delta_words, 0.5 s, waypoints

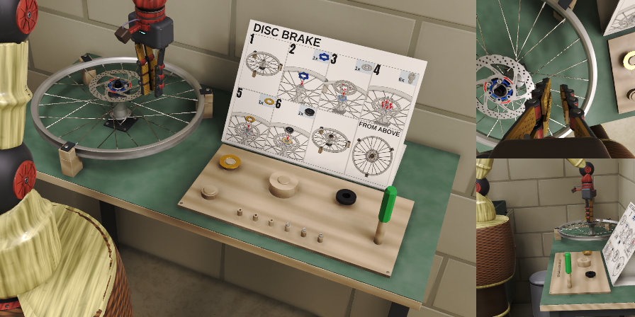R -159 824 1268, 0 100 1, 79 1 -61, 16. Base. Camera 969, 3 63 78, 100 -4 0

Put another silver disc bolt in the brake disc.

R right 143 down 35 near 140 ccw 6 B500500500
